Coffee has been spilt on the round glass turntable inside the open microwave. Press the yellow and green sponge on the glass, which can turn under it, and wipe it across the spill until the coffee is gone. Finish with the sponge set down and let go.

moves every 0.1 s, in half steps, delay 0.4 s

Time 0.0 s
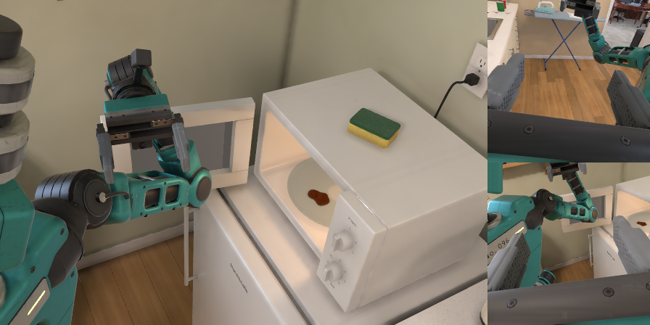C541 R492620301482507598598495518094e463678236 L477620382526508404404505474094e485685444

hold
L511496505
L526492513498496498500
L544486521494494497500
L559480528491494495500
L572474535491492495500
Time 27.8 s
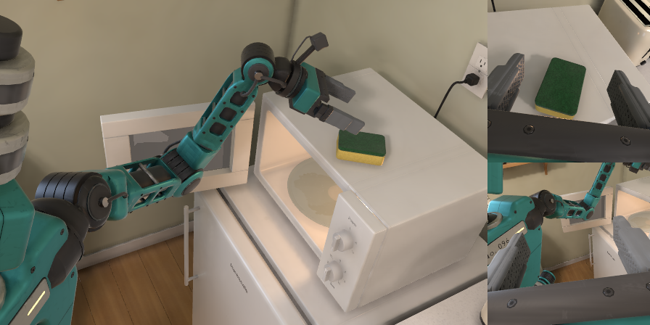C541 R492620301482507598598495518094e463678236 L566641455591542500500500400094e480682449

hold
hold
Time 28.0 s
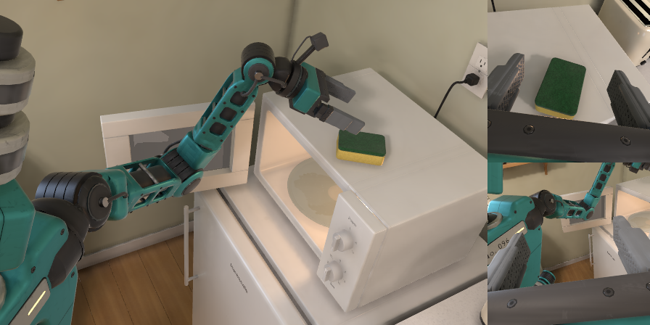C541 R492620301482507598598495518094e463678236 L566641455591542500500500400094e480682449

hold
hold
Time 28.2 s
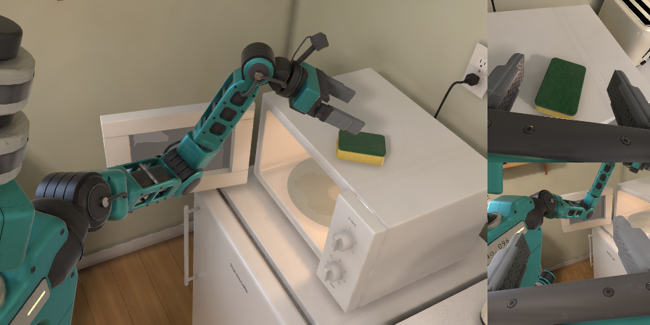C541 R492620301482507598598495518094e463678236 L566641455591542500500500400094e480682449

hold
hold
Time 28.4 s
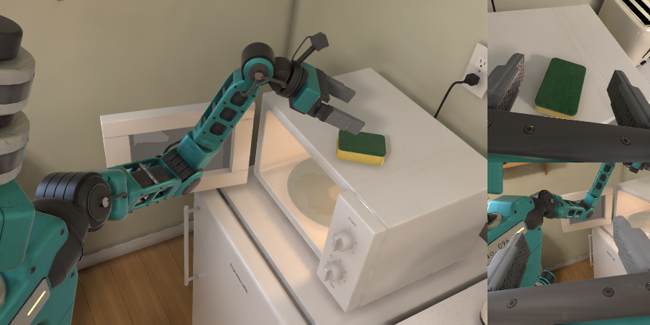C541 R492620301482507598598495518094e463678236 L566641455591542500500500400094e480682449

hold
hold
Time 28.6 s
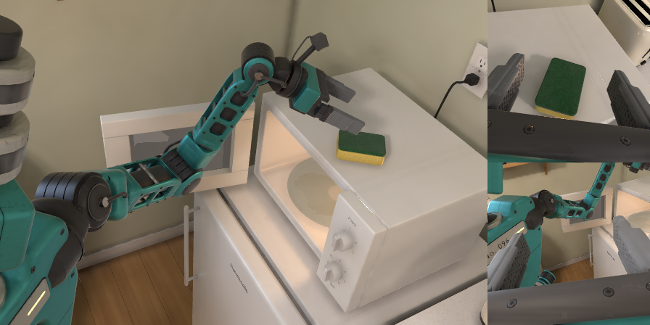C541 R492620301482507598598495518094e463678236 L566641455591542500500500400094e480682449

hold
hold
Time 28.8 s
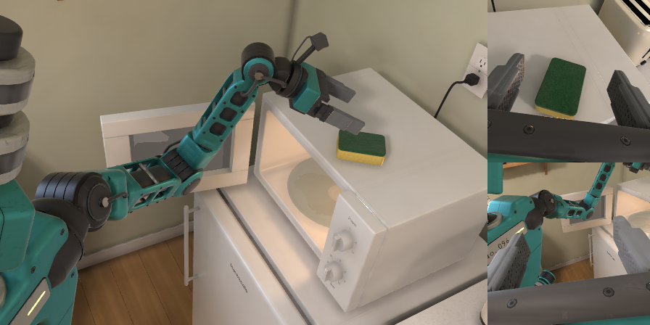C541 R492620301482507598598495518094e463678236 L566641455591542500500500400094e480682449

hold
hold
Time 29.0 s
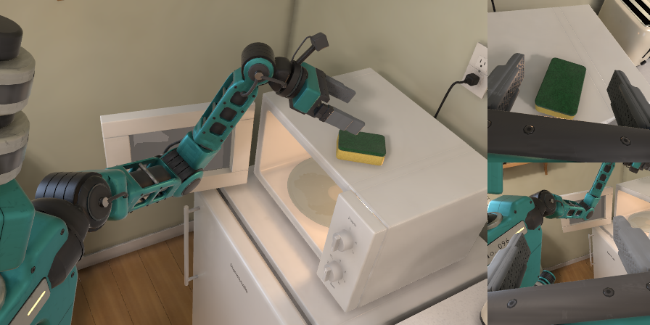C541 R492620301482507598598495518094e463678236 L566641455591542500500500400094e480682449

hold
hold
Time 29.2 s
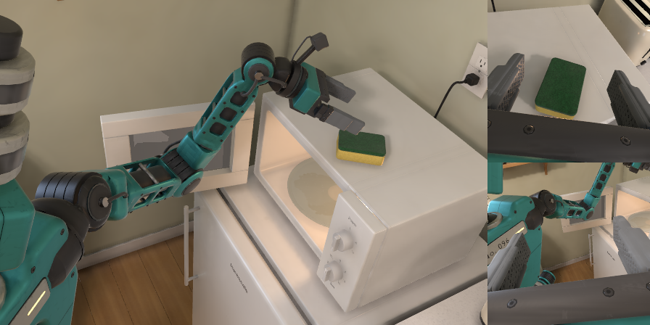C541 R492620301482507598598495518094e463678236 L566641455591542500500500400094e480682449

done
